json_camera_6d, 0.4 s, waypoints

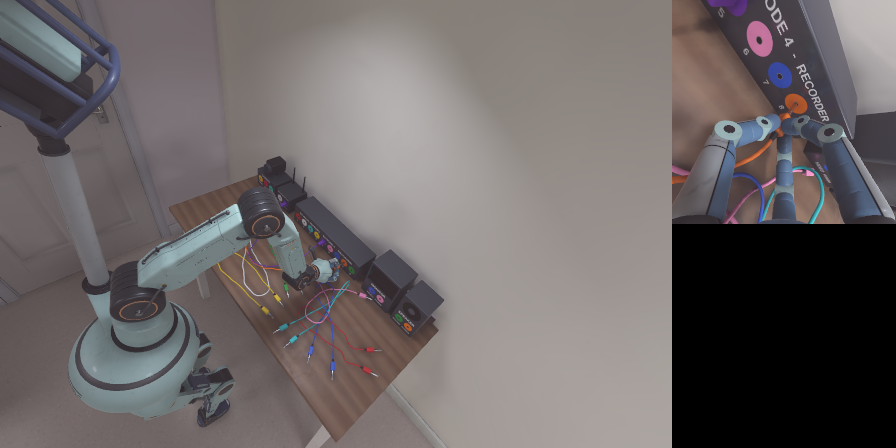R -4 177 1261, 52 -1 85, 84 14 -52, 6, tips 0 -13 146, 4 2 143, -12 8 146. Base. Camera 1889, 18 -67 -72
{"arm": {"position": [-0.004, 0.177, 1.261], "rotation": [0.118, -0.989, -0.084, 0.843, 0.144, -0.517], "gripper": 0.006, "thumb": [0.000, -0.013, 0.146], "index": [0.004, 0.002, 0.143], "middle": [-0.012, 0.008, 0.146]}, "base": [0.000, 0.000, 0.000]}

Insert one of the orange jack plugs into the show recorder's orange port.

{"arm": {"position": [0.010, 0.170, 1.272], "rotation": [0.113, -0.988, -0.102, 0.835, 0.150, -0.530], "gripper": 0.000, "thumb": [-0.002, 0.005, 0.136], "index": [0.004, 0.002, 0.144], "middle": [0.006, -0.012, 0.130]}, "base": [-0.001, 0.000, 0.000]}
